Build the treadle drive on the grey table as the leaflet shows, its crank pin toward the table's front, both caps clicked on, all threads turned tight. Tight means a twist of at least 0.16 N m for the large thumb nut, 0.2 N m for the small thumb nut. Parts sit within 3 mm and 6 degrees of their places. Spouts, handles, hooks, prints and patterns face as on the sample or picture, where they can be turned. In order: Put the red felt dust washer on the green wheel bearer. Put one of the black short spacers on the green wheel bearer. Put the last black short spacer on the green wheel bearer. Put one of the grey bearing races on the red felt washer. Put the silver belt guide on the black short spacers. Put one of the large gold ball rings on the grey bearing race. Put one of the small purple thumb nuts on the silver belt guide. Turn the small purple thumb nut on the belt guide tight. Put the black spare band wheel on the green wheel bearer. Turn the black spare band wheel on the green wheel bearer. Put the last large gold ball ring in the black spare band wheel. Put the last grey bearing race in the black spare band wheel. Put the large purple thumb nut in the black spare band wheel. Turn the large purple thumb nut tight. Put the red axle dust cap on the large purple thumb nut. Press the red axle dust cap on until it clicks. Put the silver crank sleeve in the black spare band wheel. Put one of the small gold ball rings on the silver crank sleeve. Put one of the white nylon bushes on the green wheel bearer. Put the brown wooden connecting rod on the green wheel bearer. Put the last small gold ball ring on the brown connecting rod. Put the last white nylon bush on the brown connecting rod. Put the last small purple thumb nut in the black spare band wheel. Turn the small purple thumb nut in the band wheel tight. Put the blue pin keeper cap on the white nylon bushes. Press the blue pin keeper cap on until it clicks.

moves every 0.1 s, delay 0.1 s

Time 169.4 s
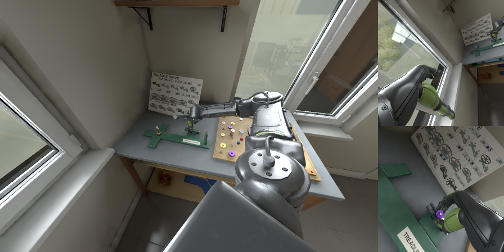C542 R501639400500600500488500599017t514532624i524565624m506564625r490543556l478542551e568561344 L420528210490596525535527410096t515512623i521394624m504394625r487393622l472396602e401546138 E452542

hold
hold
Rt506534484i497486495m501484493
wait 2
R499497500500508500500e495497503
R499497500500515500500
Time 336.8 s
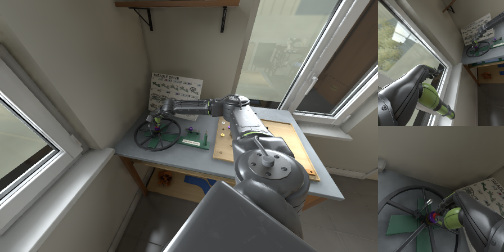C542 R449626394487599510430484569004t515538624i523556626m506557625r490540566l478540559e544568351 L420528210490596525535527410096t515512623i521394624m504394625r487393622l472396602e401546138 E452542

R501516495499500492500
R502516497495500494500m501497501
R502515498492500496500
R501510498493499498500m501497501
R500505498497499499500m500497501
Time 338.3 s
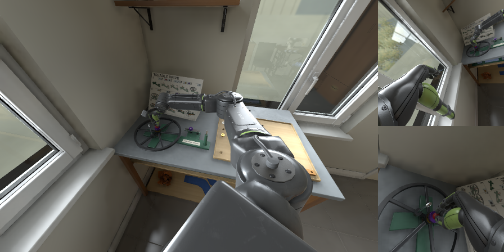C542 R448625394500600500428500570003t515538625i523556626m506556625r490540566l479540559e538565351 L420528210490596525535527410096t515512623i521394624m504394625r487393622l472396602e401546138 E452542

Rt500490500i500510500m500510500
hold
hold
hold
hold
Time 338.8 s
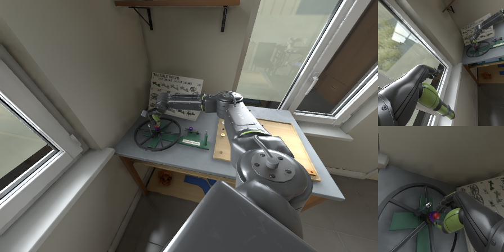C542 R448625394500600500428500570023t515528625i523566626m506566625r490540566l479540559e538565351 L420528210490596525535527410096t515512623i521394624m504394625r487393622l472396602e401546138 E452542

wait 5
R500503499
R500506499500501500500
R501507499
R501506500
hold
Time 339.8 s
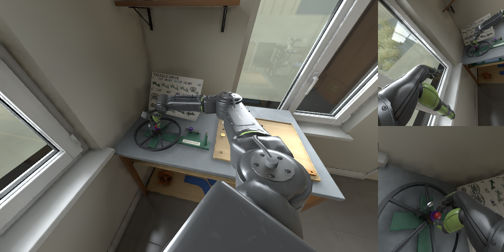C542 R448628394500600500429500570023t515528625i523566626m506566625r490540566l479540559e537567351 L420528210490596525535527410096t515512623i521394624m504394625r487393622l472396602e401546138 E452542

hold
hold
Rt500506500i500493500m500495500
hold
R501499499i500493500m500495500
Ri500493499m500495500
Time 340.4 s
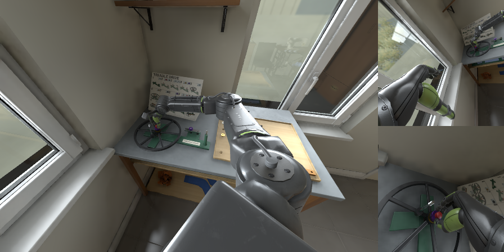C542 R448628394500600500429500570015t515532625i523560626m506562625r490540566l479540559e537567351 L420528210490596525535527410096t515512623i521394624m504394625r487393622l472396602e401546138 E452542

Rt500502499i500497499m500499499
Rr500500499
R501499499500500499500m500500499l500500499
hold
hold
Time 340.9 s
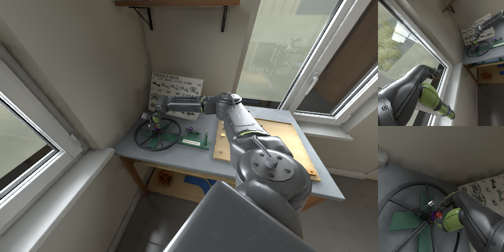C542 R448628394500600500429500570014t515532624i524559626m506562625r490540565l478540559e537567351 L420528210490596525535527410096t515512623i521394624m504394625r487393622l472396602e401546138 E452542

hold
hold
hold
R501498499
R501497499
R501496500t501502500r500500499
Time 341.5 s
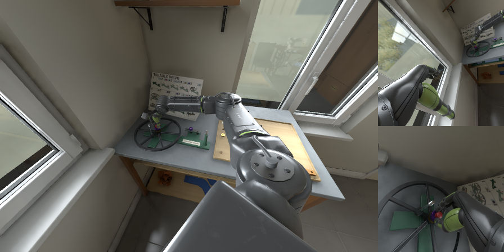C542 R448628394501600500429500570014t515532624i524559626m506562625r490540565l478540558e537567351 L420528210490596525535527410096t515512623i521394624m504394625r487393622l472396602e401546138 E452542

R501496500
hold
R500498499
hold
hold
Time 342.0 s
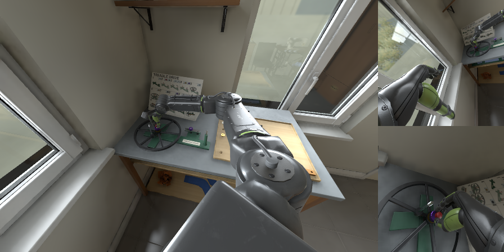C542 R448627394501600500429500570014t516532625i524559626m506562625r490540564l478540558e537566351 L420528210490596525535527410096t515512623i521394624m504394625r487393622l472396602e401546138 E452542

hold
hold
hold
hold
hold
hold
